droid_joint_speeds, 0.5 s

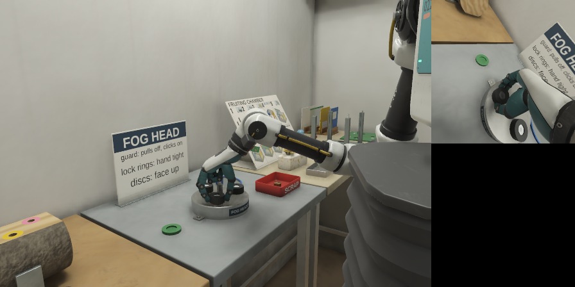R joints 0 22 114 23 -75 2, 440 -304 915, 0 0 -100, 99 14 0, 35, tips 15 22 124, 24 72 125, 7 72 125, -10 40 61, -21 40 55. Torso joints 434. Camera 228 472 1234, 26 -94 -21, -97 -26 -3

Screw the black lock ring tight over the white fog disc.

[0.24, -0.69, -0.36, -1.57, -0.34, 1.40, 0.79, 0.000, 0.000, 0.000, 0.000, 0.000, 0.000, 0.000, 0.000, 0.000, 0.000, 0.000, -0.005, -0.002, 0.002, -0.005, 0.000]
